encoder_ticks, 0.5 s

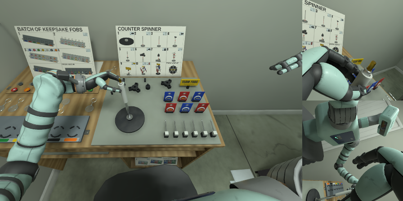R joints 91 111 -89 88 -58 137 2, 313 -410 351, 14 58 -80, -56 71 43, 81, tips 13 -10 103, 18 89 104, 3 90 105. L joints 34 30 -13 111 113 -78 66, 422 36 243, -47 -82 -31, -87 49 3, 14, tips 13 -24 105, 20 -51 106, 5 -51 106. Torso joints 291. Base. Head -10 48. Camera 110 -15 552, 60 -12 -79, -18 -98 1
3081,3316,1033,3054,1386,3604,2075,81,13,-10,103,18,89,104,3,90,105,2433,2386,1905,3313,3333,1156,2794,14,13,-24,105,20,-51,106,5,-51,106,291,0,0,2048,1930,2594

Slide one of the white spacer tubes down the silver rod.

3081,3316,1033,3053,1385,3605,2074,81,13,-10,103,18,89,104,3,90,105,2329,2319,1890,3233,3306,1159,2613,0,14,-36,102,19,-43,104,5,-48,105,291,0,0,2048,1930,2594
